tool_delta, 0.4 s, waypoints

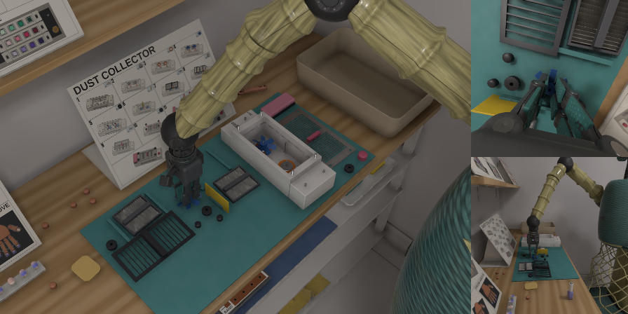R -127 1091 817, 0 100 0, -66 0 75, 16. Base. Camera 1124, 0 76 65, 100 0 0

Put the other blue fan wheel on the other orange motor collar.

R500500500500500500484 B500500500
